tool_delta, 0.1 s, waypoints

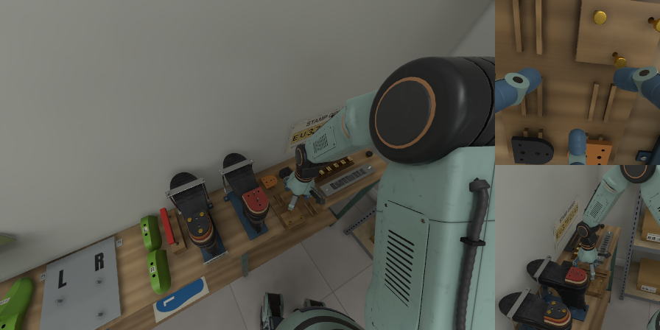R 186 667 341, 2 100 -1, -100 2 -4, 71, tips 0 -43 146, 37 21 146, -39 22 146. Base. Camera 1519, 0 80 60, 100 0 0

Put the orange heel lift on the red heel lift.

R434551505498500536493t500504500i495497499m505498499 B500500500
